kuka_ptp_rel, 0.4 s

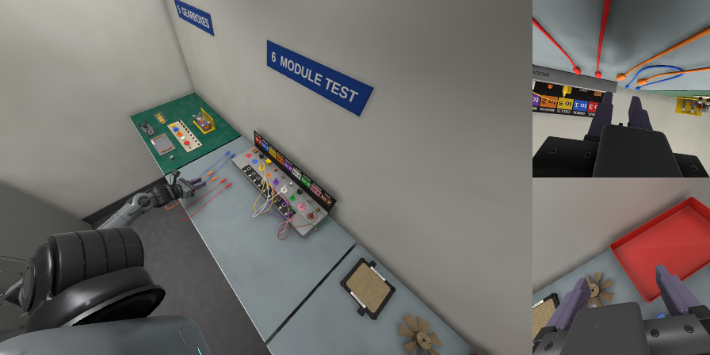R joints -6 -3 20 133 16 -77 -14, 453 -431 223, 68 -30 -67, -41 -91 0, 94. L joints -49 26 42 96 -23 5 -141, 270 647 58, 85 20 -49, -23 97 0, 25. Torso joints 477. Base. Head 50 55. Camera 206 56 800, 37 45 -82, 77 -64 0

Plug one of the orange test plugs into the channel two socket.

R: PTP_REL {A1 -0.05, A2 0.23, A3 -0.26, A4 -0.05, A5 0.15, A6 0.02, A7 0.22}
L: PTP_REL {A1 0.97, A2 2.32, A3 -0.76, A4 -2.17, A5 -0.81, A6 0.97, A7 -0.25}
